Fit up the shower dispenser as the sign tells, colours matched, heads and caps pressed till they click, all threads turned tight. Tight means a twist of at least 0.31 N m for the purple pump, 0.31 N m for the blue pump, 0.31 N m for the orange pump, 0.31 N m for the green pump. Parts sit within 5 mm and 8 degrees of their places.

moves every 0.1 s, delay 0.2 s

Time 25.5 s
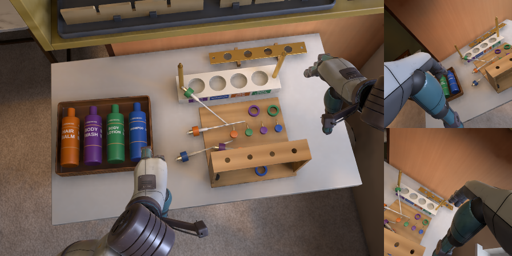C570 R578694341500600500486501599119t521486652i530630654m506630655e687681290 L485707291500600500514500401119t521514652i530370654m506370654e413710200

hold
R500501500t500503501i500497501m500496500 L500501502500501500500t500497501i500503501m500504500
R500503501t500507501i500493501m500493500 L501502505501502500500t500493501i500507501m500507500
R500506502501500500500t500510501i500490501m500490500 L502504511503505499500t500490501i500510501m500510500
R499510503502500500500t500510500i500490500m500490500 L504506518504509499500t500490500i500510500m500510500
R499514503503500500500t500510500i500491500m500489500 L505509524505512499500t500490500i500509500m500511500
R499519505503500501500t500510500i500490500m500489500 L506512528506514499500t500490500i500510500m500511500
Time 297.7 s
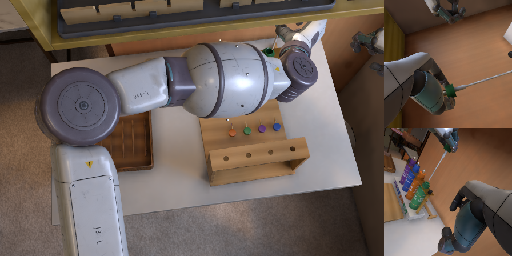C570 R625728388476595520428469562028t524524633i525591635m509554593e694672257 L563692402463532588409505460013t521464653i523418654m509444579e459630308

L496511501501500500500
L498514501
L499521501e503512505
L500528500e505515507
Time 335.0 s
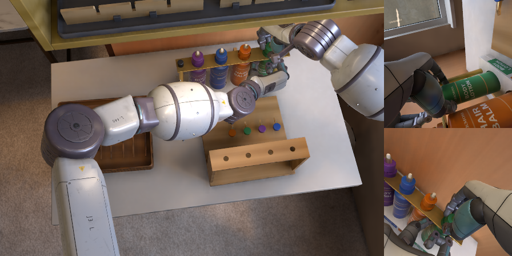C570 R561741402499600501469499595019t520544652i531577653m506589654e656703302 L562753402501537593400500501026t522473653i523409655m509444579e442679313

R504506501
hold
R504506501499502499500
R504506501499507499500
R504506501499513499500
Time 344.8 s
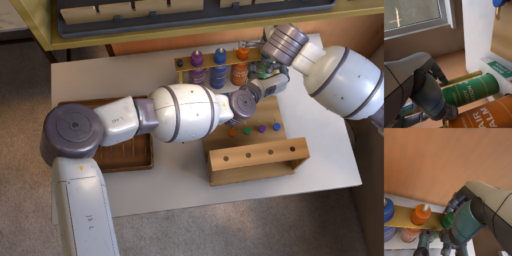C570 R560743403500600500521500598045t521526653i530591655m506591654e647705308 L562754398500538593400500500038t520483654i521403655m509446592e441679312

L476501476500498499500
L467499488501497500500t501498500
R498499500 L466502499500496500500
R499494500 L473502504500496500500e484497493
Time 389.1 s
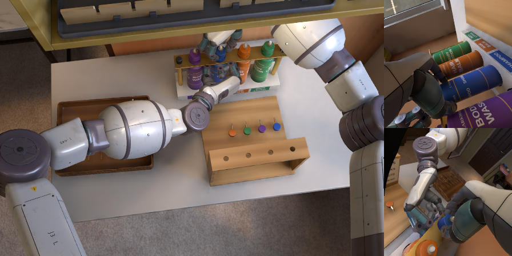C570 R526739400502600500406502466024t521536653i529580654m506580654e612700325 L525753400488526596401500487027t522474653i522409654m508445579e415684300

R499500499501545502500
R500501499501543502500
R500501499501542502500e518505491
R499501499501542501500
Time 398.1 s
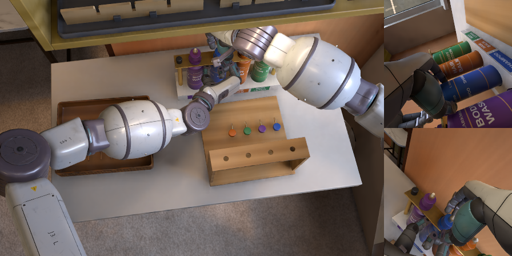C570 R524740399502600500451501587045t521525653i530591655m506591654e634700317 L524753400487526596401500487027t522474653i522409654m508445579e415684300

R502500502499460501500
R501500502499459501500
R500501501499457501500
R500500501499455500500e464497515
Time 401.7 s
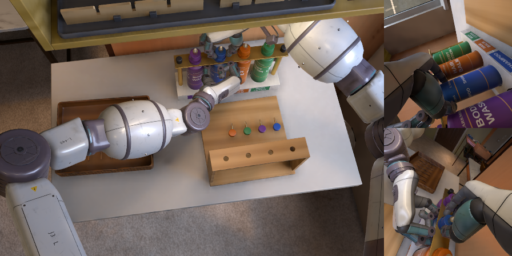C570 R525740399501600499402501518023t521536653i531579655m506580654e630700319 L525754400487526596401500487027t522474653i522409654m508445579e415684300

R499501499501541501500i498476491
R499501499501541501500
R499501500501541500500
R499501500501544500500
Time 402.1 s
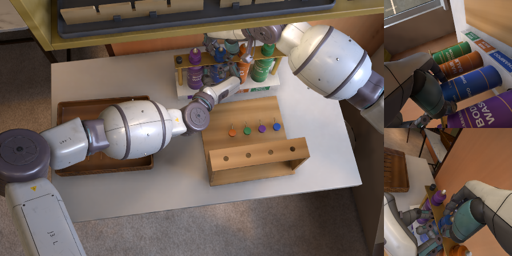C570 R525740399500600499423501563023t521536653i531579655m506580654e635701316 L525754399487526596401500487027t522474653i522409654m508445579e415684300

R498502500500547500500e481502508
R498502500500550500500
R498502500500552499500
R498502500500553499500e453504517
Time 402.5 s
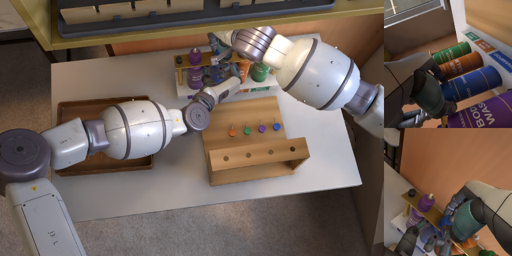C570 R524740399499600499481500598023t521536653i530579655m506580654e629702319 L525753399487526596401500487027t522474653i522409654m508445579e415684300

R498502500500548498500
R498501500500531498500
hold
hold
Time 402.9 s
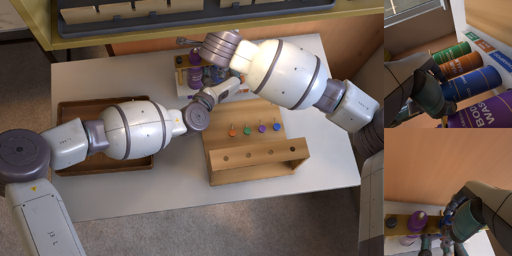C570 R524740400498600500541501591023t521536653i530579655m506580654e616703323 L524754399487526596401500487027t522474653i522409654m508445579e415684300

R501501499
Rt504533488i499477491m501488495
Rt502516496i499489497m500494498 Lt506463489
R499500499t500499500i500500501m500499500
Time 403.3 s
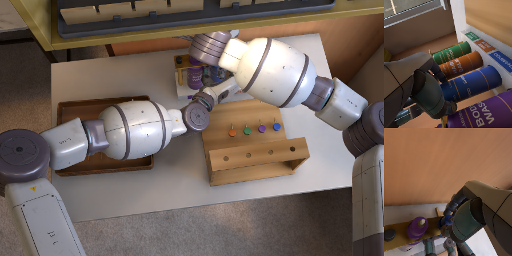C570 R524740400499600500551500586023t521536653i530579655m506580654e612703324 L524753399487526596401500487027t522474653i522409654m508445579e415684300

Ri500501500m500501500
hold
Rt500500499i500500499m500501499
Rt500499500i500500499m500501500
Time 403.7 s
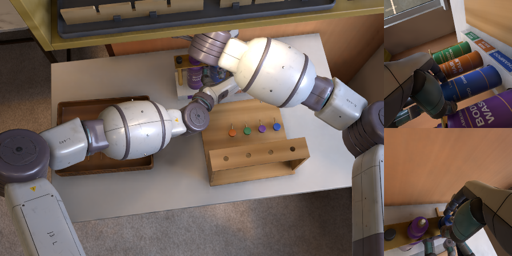C570 R524740400500600500551500586027t522534653i530581656m505581655e612703324 L524753399487526596401500487027t522474653i522409654m508445579e415684300

R500500500500487500500t500495500i500504500m500505500 L500501501
R500500499500468500500t500492501i499508500m501509500e533495491
R503500499500453500500t500492500i499509499m501510499
R504499499500448500500i499505500m500504500
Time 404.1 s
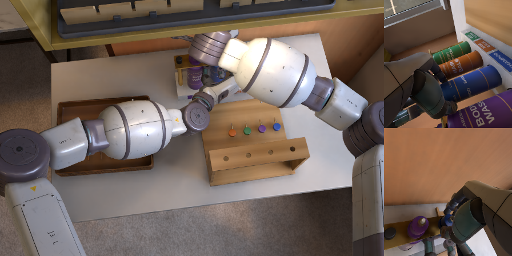C570 R523740400500600500546500589031t521533653i531584655m505584655e613703324 L524753400487526596401500487027t522474653i522409654m508445579e415684300

R503500499500449501500t500498500i500501500e540496484
R501500500500452501500m500498500e533491488
R501500501500454501500i500499500e525488491
R502501501499457501500i500499500
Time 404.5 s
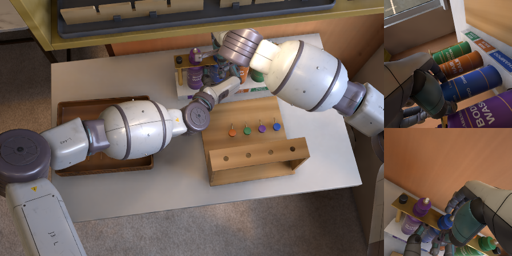C570 R524740399501600500473500596046t521525653i530591655m505592655e633700317 L525753400487526596401500487027t522474653i522409654m508445579e415684300

R502498501499459502500
R501500501499459502500
R501501501499459501500
R501500502499459501500
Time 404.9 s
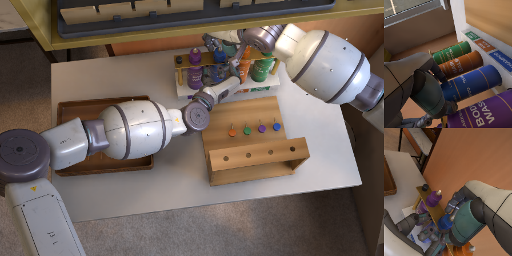C570 R525740399501600500423501564045t521525653i530590655m506591654e636699316 L524753400487526596401500487027t523474653i522409654m508445579e415684300

R501501502499458500500
R500500502499455500500e465499515
R500500502499452500500
R500500502499451500500
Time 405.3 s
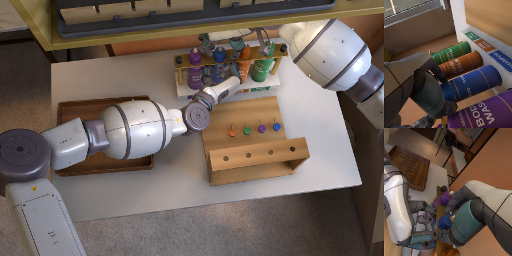C570 R525740399500600500401500512045t521525653i530590655m506591654e626700320 L524753400487526596401500487027t523474653i522409654m508445579e415684300

R499500501499464500500
hold
R500499500500496499500
hold
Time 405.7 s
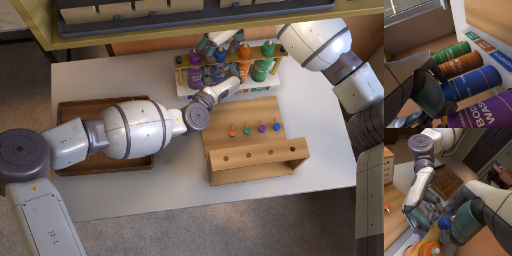C570 R525740400499600500410499457045t521525653i530590655m506591654e611698326 L524754400487526596401500487027t522474653i522409654m508445579e415684300

hold
hold
Rt500501500i500499500m500499500
Rt500505500i500496500m500496500
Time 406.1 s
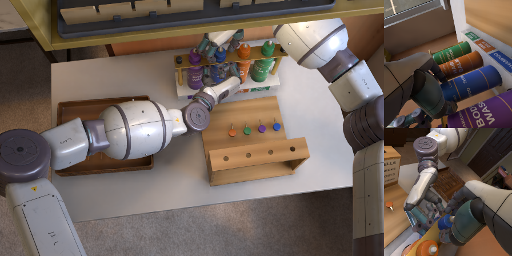C570 R525740400500600500410500456045t521525653i530590655m506591654e610698326 L524754400487526596401500487027t522474653i522409654m508445579e415684300

Rt500505500i500495500m500495500
Rt500505500i500495500m500495500
Rt500504500i500495500m500495500
Rt500504500i500495500m500495500
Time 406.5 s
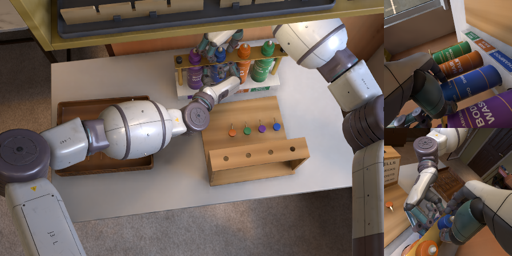C570 R525740400500600500410500456036t522529653i530586655m506586654e610698326 L524753400487526596401500487027t523474653i522409654m508445579e415684300

Rt500504500i500495500m500495500 Lt504463490
Rt500504500i500501500m500495500
Rt500503499i500497499m500499499
Rt501517495i500488497m500496498
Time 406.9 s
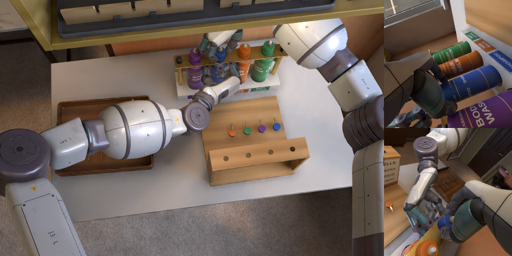C570 R525740400500600500410500456028t522533654i530582655m506581655e610698326 L524754400487526596401500487027t522474653i522409654m508445579e415684300

Rt502526492i500482495m500492497
hold
Ri499483494m501491497
Rt502524492
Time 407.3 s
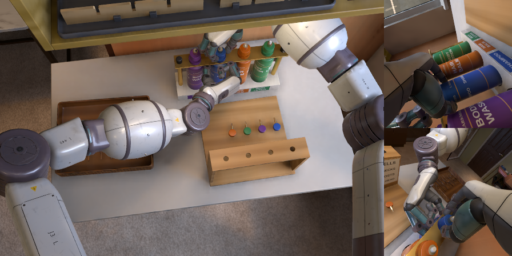C570 R525740400500600500410500456024t522536653i531580654m505580654e610698326 L524754400487526596401500487027t522474653i522409654m508445579e415684300

Rt502525492i499483495
Rt503526492i499483495m500491497
Rt503527491i499482494
Ri499481494
R500500500500501500500t503528490m501490496
R500501500500516500500t503529490i499480493e519501494
R500501500500535500500
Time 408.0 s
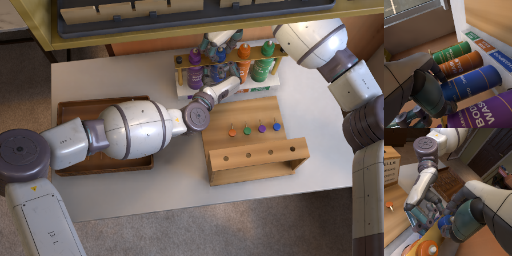C570 R525740400500600500410500456023t521536653i530580655m506580654e611698326 L524754400487526596401500487027t522474653i522409654m508445579e415684300

R501501499500546500500t504531489i499479493m501489496
R501501498500546501500t504535486i499476491m501488495e547504482
R500501499501544501500
R499501500501543501500
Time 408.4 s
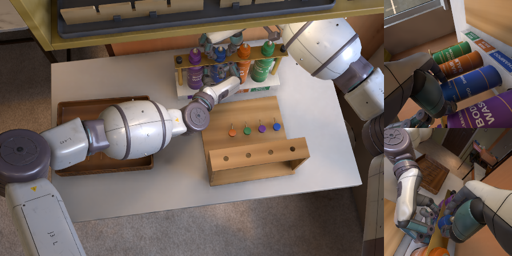C570 R525740400501600500400501501023t521536653i530579654m506580654e622699322 L525754399487526596401500487027t522474653i522409654m508445579e415684300

R498501499501542501500t504534487e521505489
R499502499501538501500e510520490
R500504499501531501500e501525493
R500506500501525501500e499518496
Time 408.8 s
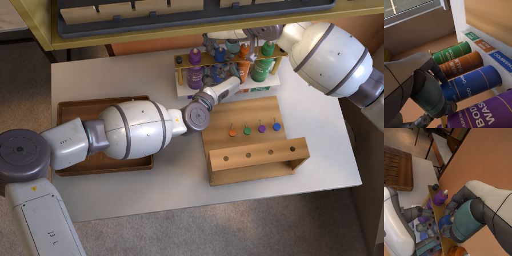C570 R525740399500600500421500561023t521536653i530580654m506580654e635701316 L524754399487526596401500487027t522474653i522409654m508445579e415684300

R500508501500521500500
R500509501500520499500
R500509500500520499500t508534487m500486495
R500509500500519500500
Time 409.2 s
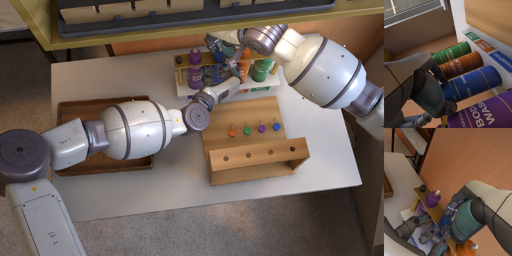C570 R524740399499600500441499581023t519537653i530579654m506581654e635706315 L525754399487526596401500487027t522474653i522409654m508445579e415684300

hold
hold
R501508501499501499500
L499501502500499500500
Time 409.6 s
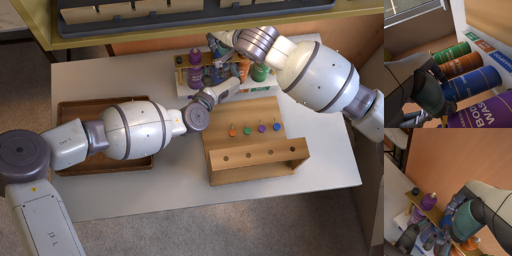C570 R524740399499600501458499591023t519537653i530579654m505581654e633707316 L525754399488526596401500487027t522474653i522409654m508445579e415684300

hold
hold
R501509500500506500500
R501509500500512500500t510534487
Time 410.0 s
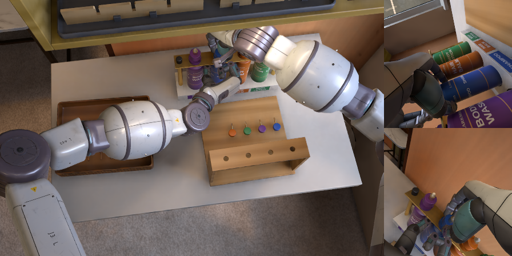C570 R524740399500600501458499591023t519537653i530579654m505581654e632706316 L525754399487526596401500487027t522474653i522409654m508445579e415684300

R501509500499516500500 L499500501
R500508500499517499500e491502503
R501508501499518499500e490501504
R501508501499518499500t514534487i499478492m501485494e489502504
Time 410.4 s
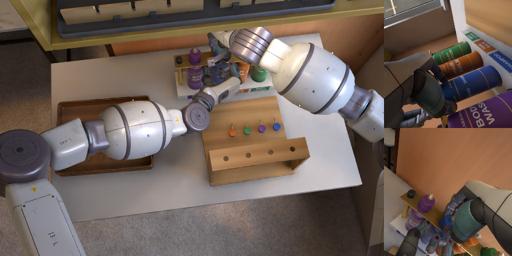C570 R524741399499600501472499596022t517537652i530578654m505582654e631707316 L525754399488526596401500487027t522474653i522409654m508445579e415684300

R501508500499514500500
R501508500500508499500t518535487i498480492
hold
Rt520535487m500483494 L499501502
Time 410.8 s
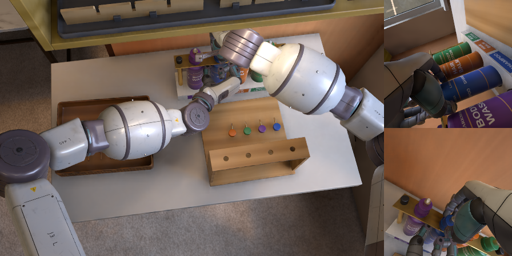C570 R524741399499600500490500600022t513537652i531576654m506582654e627707318 L525754399488526596401500488027t522474653i522409654m508445579e415684300

hold
Rt522535487 Lt504476494i503524494
Lt501494499i501506499
Lt500501500i500499500
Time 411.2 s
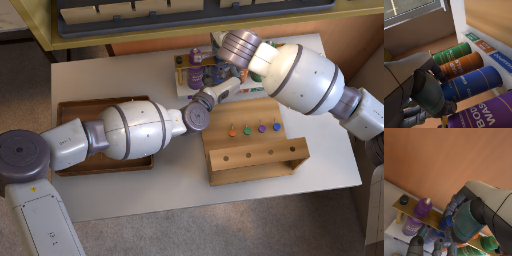C570 R524741399500600501490499600022t513537652i530576654m505582654e627707318 L525754399488526596401500488027t522474653i522409654m508445579e415684300

Rt522536486m501484494
Lt501500500
R501508500 Lt501500500i500500501
Rt508535487i500476492m501490496 Lt501503499i500497500
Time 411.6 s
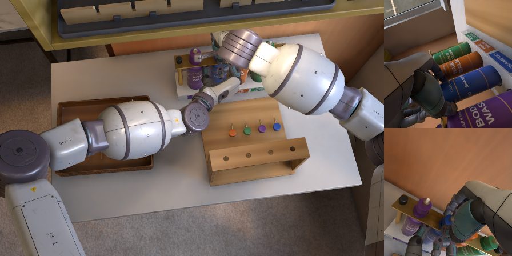C570 R524741399500600501491499600022t526537653i529580654m505578653e627707318 L524754399488526596401500487031t521477654i522406654m508445579e415684300

Lt501506499i500495500m500501506
R499508499499501500500t503534487i500475491 Li499495500m500501507
Lt500505500i499495500m500501510
Rt501533487 Li499494500m500500508
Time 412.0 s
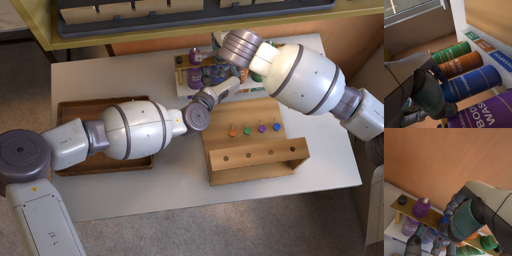C570 R524741399500600501492499600021t530537653i530581655m505577653e627707318 L524754399487526596401500487033t522479653i522405655m508446584e415684300

Li499494500
Li499494500m500499503
Lt500505501i499493500
Rt500533487 L499500500t499505501m500500501
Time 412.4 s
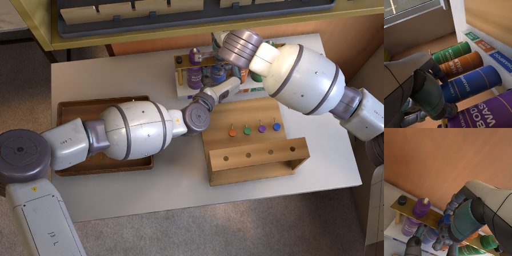C570 R524741399500600501492499600021t529538653i530581655m505578653e627707318 L525754399487526596401500487034t522479653i522404655m508446592e415684300

L500500495i498493500
L501501489t499505500
Rt499533487 L502501482
L501501477e493498496
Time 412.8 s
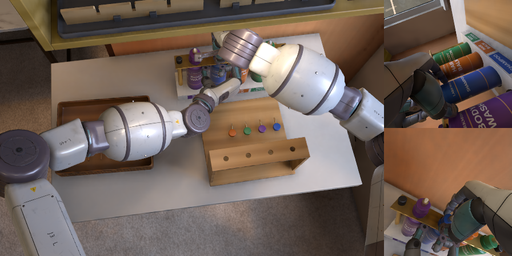C570 R524741399500600501492499600021t528537653i530580655m505578653e627707318 L525753397487526596401500486039t521481654i520399655m508446593e414684299

L494499474t500499500i501503500e487496492
L487498475t500497500i501505500e482495488
Rt498532487 L484498480i501506500
L488498487t500498500i500504500
